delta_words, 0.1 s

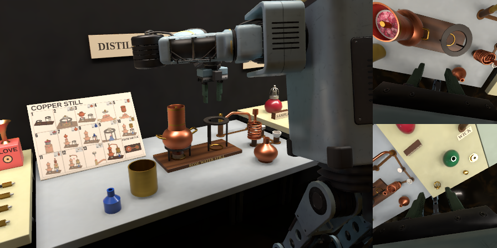R 610 131 1299, 0 100 0, 99 0 13, 50. L 93 253 1072, 0 100 0, 89 0 46, 50. Base. Camera 1257, -1 31 95, 100 4 0

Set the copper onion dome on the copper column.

R right 0 L right 46 down 23 near 5 tipaway 0 B500500500
